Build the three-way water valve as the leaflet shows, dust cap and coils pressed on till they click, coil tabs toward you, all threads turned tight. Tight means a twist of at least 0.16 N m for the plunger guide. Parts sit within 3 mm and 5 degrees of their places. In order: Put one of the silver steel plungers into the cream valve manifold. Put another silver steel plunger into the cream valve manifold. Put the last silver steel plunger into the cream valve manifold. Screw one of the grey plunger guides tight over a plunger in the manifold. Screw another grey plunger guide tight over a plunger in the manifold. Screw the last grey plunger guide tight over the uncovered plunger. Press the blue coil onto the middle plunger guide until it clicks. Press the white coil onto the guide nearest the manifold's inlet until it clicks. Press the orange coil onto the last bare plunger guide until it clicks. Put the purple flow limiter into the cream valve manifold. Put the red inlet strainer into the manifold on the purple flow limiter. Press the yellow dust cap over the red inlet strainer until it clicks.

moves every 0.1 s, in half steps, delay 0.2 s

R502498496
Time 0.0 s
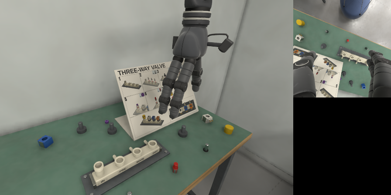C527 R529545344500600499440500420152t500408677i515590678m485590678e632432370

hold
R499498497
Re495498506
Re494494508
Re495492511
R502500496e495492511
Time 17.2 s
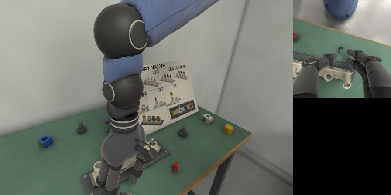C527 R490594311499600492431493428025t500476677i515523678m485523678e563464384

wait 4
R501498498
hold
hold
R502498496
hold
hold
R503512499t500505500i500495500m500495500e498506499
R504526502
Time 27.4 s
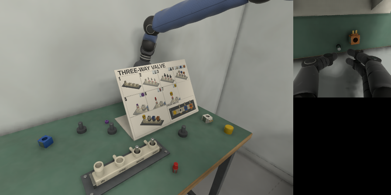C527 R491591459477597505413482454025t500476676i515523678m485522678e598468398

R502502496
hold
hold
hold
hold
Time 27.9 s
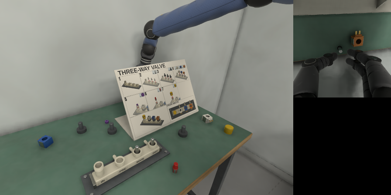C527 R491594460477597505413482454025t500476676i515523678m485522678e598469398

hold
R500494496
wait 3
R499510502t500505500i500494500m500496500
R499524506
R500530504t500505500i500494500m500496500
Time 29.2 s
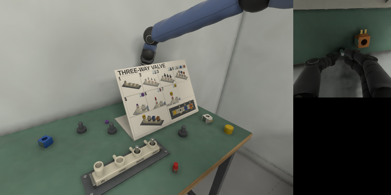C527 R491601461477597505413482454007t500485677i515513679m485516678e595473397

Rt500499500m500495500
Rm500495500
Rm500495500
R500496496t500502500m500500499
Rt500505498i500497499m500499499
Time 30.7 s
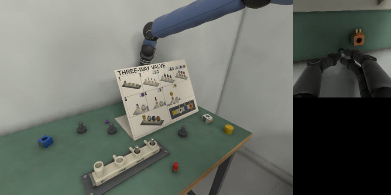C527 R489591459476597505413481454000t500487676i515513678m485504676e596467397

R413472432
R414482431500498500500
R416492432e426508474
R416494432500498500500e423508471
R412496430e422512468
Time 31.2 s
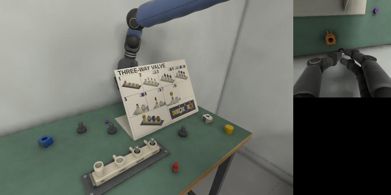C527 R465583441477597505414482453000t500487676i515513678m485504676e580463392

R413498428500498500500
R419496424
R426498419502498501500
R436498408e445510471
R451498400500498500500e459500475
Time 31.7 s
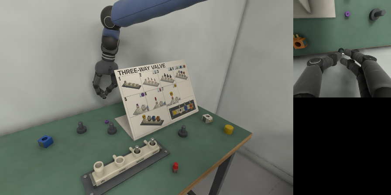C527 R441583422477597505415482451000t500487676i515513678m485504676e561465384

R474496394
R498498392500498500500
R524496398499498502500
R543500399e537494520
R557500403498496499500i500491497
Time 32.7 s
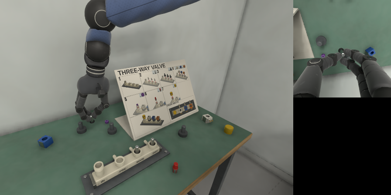C527 R451583371476597504416481449000t500487676i515513678m485504676e572461389

R572500413499498497500e528502511
R571500415e524498510
R571504419498498499500e521504508
R567506424e519506507
R552510439e509512504
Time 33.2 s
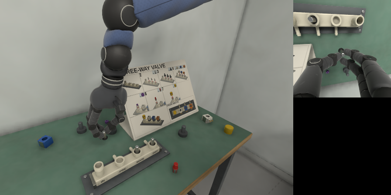C527 R472584345475597504417481447000t500487676i515513678m485504676e580459391

R537516456499498497500
R520516474
R509518487
R503508495
R501502498
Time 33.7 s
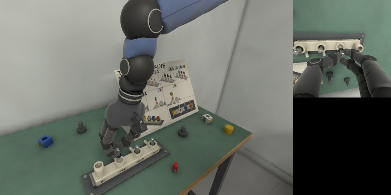C527 R481588335476597503417481447000t500487676i515513678m485504676e580462392

R501498498
hold
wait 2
R501500498498500499500t500505498i500490496
R501502498491500500500
R500506500491498500500
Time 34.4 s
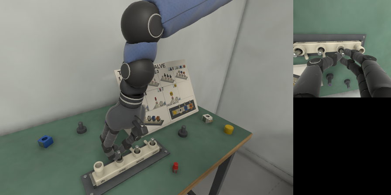C527 R482589335476597503417481447000t500487676i515513678m485504676e580463392

R500508500
R500508496
R500508496
R500506496
R501504498
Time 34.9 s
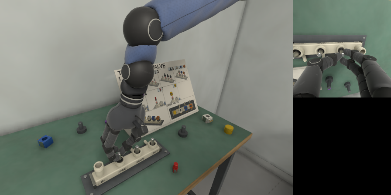C527 R482591335477597498418479447000t500487676i515513678m485504676e583466393

R501504498
R501504498
hold
R499498497
hold
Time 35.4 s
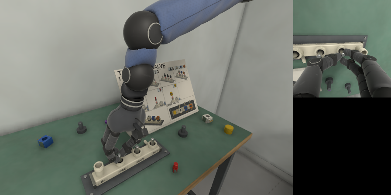C527 R482592335477597498418479447000t500488676i515513678m485504676e583466393

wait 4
R500498496500502500500t500502499i500495498
Rt500499500i500499500
Rt500499500i500502500m500502500
Rt500497500i500503500m500503500
Rt500496500i500503499m500505500
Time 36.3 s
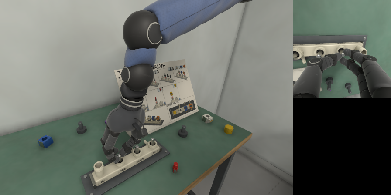C527 R481592335477597498417479448000t500487676i515514679m485504676e582466393

R501494498t500491501i500507500m500512501
R496480503500496500500t500485501i500510500m500516502
R486468511503488499500i500507500m500514502
R464468527506470496500t500496500
R446476542510454494500e462468481
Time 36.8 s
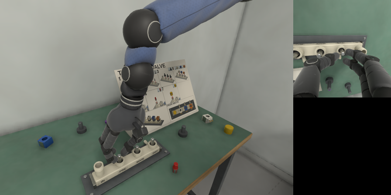C527 R481590336477597498419479445023t500475677i515523678m485518677e583464393

R437482551512442493500m500502500
R436486553513436491500
R439490550511434492500
R443494548511434492500e442476469
R447496545510434494500e436470462
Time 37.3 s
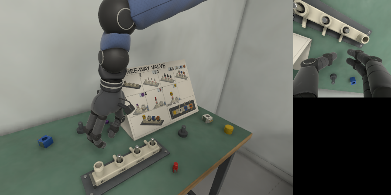C527 R466585349484599497455490411028t500474677i515524678m485524678e570456387

R447494545508434493500e432474457
R447496545508432493500
R444496546506432492500
R444500546505434494500
R441498547504432496500
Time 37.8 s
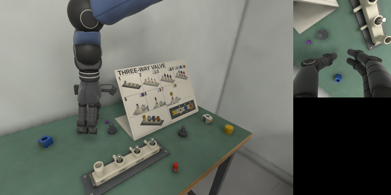C527 R451585363494600497517498402028t500474677i515524678m485524678e552449375

R439502550504434493500e418524440
R439504550502440492500e416542436
R447510543500452496500e427550444
R462512532501466498500e445552457
R478512518503480499500e463544471
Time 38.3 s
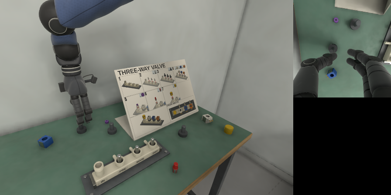C527 R434587379503600496572495431028t500474677i515524678m485525678e531454360

R490512506503490499500e480538486
R498508499e491532496
Re493526496
R502500496
hold
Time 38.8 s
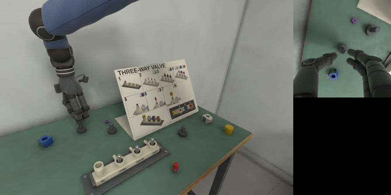C527 R430590382504600497579495439028t500474677i515524678m485525678e527461357

hold
hold
hold
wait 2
R503498499
hold
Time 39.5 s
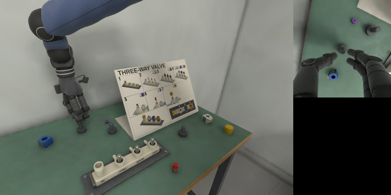C527 R430590382504600497579495439028t500474677i515524678m485525678e527462357

R502498496
hold
hold
R502512501t500505500i500495500m500495500e494534499
R503526504e496550504
R504532504t500505500i500495500m500495500
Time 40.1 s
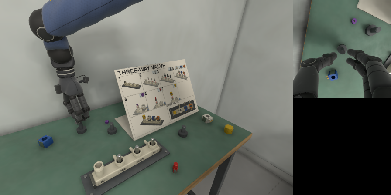C527 R431592382504600497579495439024t500476677i515522678m485522678e527463358

R502526501t500505500i500495500m500495500
R500514496t500505500i500495500m500495500
R500506496t500505500i500495500m500495500
R502500496t500505500i500495500m500495500
Rt500505500i500495500m500495500
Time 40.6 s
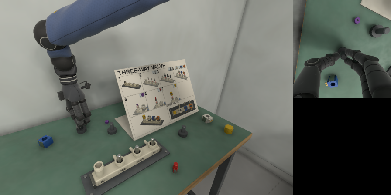C527 R431597383504600497579495439010t500483677i515516678m485516678e527469358

Rt500499500i500494500m500499500
Rt500502499i500498499m500498499
Rt500506498i500496498m500495498
Rt500511496i500494497m500493497
hold
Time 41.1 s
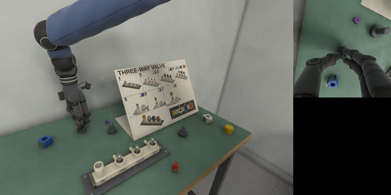C527 R431598383504600497579495439006t500485677i515513678m485513678e527470358

Ri500493497
hold
Rm500494498
R502494496
R506480492500496500500
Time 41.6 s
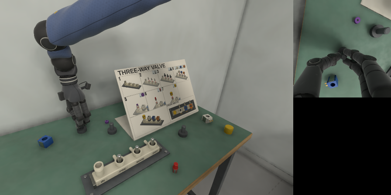C527 R431598383504600497579495439004t500486676i515512678m485512678e527470358

R512466486501488503500
R527460473501468503500
R541462462499450502500
R548468452499438502500m500493498e534458526
R548474452499432502500t500510496i500492497m500493497e536470527
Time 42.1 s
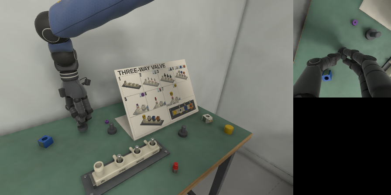C527 R437589377503600498593497464004t500486676i515512678m485512678e534459364

R545478455499430502500t500511496i500491497m500492497e531468520
R541482458499432502500t500511495e525464512
R541482458500432500500t500511495i500491496m500492497e524476514
R541484458500432500500e527488518
R540484460500432500500
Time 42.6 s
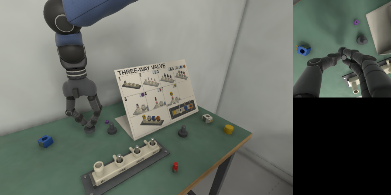C527 R448585366501600500597499522003t500487676i515512678m485512678e545447370

R539486461500432500500
R537484460500432500500e522490513
R539486461500430500500e523496516
R539486461501430498500
R538484459501432498500
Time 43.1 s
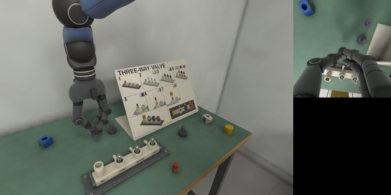C527 R459582356500600502563499577003t500487676i515512678m485512678e552441374

R541486458501432498500e519484507
R541486458501432498500e524496514
R544488457501432498500e520492510
R545488455503432499500e513476500
R546488451503434499500e510468494
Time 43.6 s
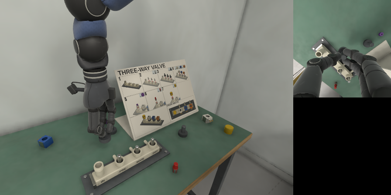C527 R470578345499600503502497600003t500487676i515512678m485512678e558434375

R546490451501440498500e508472493
R541494458501450498500
R534500468501464498500
R522508478501478498500
R510510485501490498500
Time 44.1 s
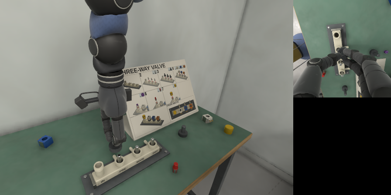C527 R482577333497600505451495587003t500487676i515512678m485512678e560426373

hold
R500502496
hold
hold
hold
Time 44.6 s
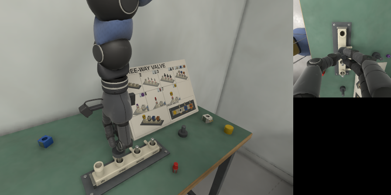C527 R483579332498600505449495586003t500487676i515512678m485512678e559427373

hold
hold
hold
R498498495
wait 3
R501498498498500499500
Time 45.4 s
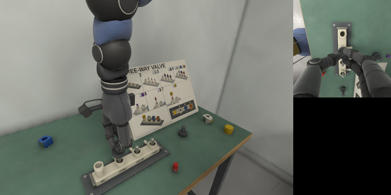C527 R483579332498600505449495586003t500487676i515512678m485512678e559427372

R499502497496500496500
R499504497496500496500
R499506497
R499508497
R499508497
R501506498
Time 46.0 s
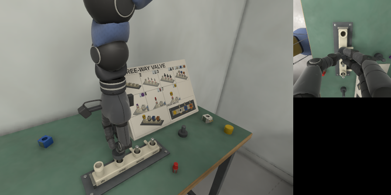C527 R483581332500600502449498586003t500487676i515512678m485512678e558429373

R501506498
R502508496
R500508496
R499508497
R499508497
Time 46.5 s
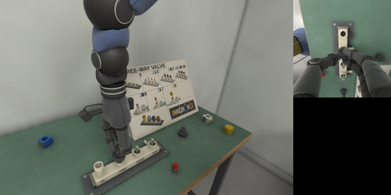C527 R483584332500600502449498586003t500487676i515512678m485512678e557431373

R502508496
R502508496
R501506498
R501504498
R499504497
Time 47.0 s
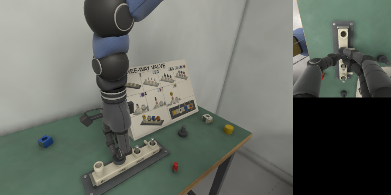C527 R483587332500600502449498586002t500487676i515512678m485512678e556433374

R500504496
hold
R499496497
hold
hold
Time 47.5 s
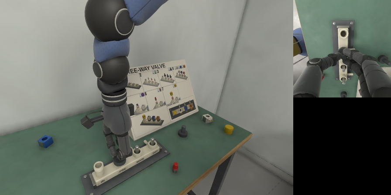C527 R483588332500600502449498586002t500487676i515511677m485512678e556434374

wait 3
R498498495498510499500t500511495m500491496
R498498495498526499500t500512495i500491496m500490496
R496498494497556501500i500490496
R496498496499582502500
R496498496499594502500
R496498496499600502500e513538520
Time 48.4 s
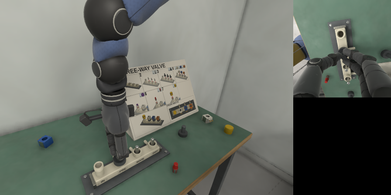C527 R482588332500600500477500597001t500488676i515511677m485512678e558439376

R495498497500600500500
R496498498500600500500
R496498498502600501500e509534513
R498498499502598501500
R498498499500600500500
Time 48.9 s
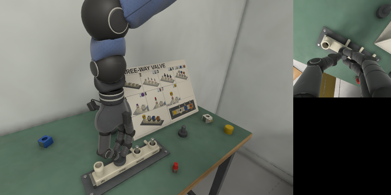C527 R481588332500600500572500570001t500488676i515511677m485512678e561448381

R498498499500600500500e511534514
R501498498500598500500
R501498498502596501500
R503498499502596501500e509528509
R504498497500596500500
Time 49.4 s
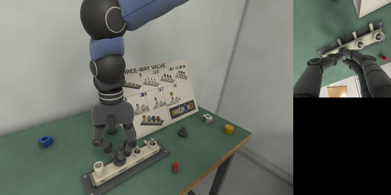C527 R481588334500600500599500483001t500488676i515511677m485512678e564456384

R504498497500594500500
R504498497500594500500
R504498497500596500500e511530510
R504498496500596500500
R504498496500596500500e510528507
